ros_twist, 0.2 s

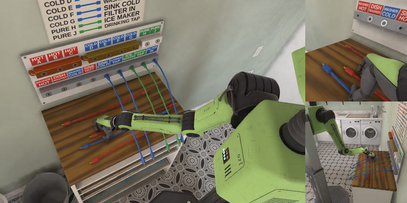R 527 -305 862, 20 23 -95, 75 -67 0, 28, tips 16 17 107, 16 75 107, 6 43 75, -10 40 66. Base. Camera 362 231 1904, -6 -60 -80, -99 -7 13

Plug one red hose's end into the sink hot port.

twist: {linear: {x: 0.000, y: 0.000, z: 0.034}, angular: {x: 0.00, y: 0.00, z: 0.00}}
gripper: {position: 0.026}
thumb: {thumb_x: 0.001, thumb_y: 0.005, thumb_z: 0.001}
index: {index_x: 0.000, index_y: 0.000, index_z: 0.000}
middle: {middle_x: 0.000, middle_y: 0.000, middle_z: 0.000}
ring: {ring_x: 0.000, ring_y: 0.000, ring_z: 0.000}
cmd_vel: {linear: {x: 0.000, y: 0.000}, angular: {z: 0.00}}
